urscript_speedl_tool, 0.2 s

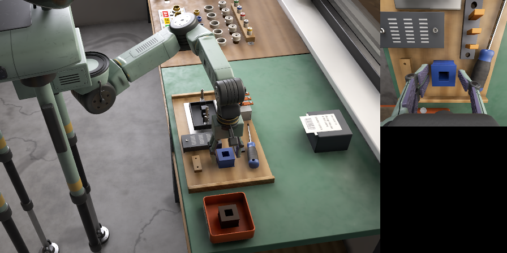R 95 967 890, 0 100 0, 99 0 15, 66. Base. Camera 1012, -1 69 72, 100 1 0

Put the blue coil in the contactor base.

speedl(in_tool([0.000, -0.001, 0.003, 0.02, 0.00, 0.00]), a=5)
rq_move(158)
set_base([0.000, 0.000, 0.00])
